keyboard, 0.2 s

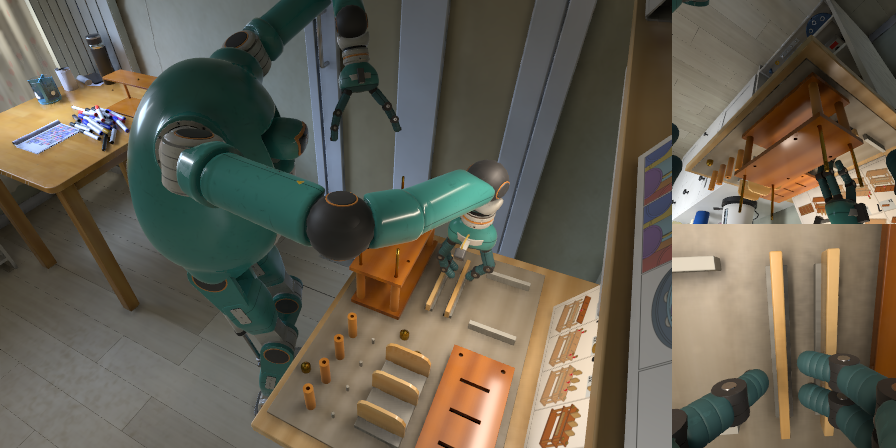R 227 678 610, -3 100 3, -88 -4 47, 18, tips 0 -18 145, 12 16 146, -12 17 146. L 43 503 900, 10 87 -49, 99 -3 16, 126, tips 0 75 145, 12 -74 147, -12 -74 147. Base. Camera 753, -3 66 75, 100 5 0

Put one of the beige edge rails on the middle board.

R> d1 f15 z3
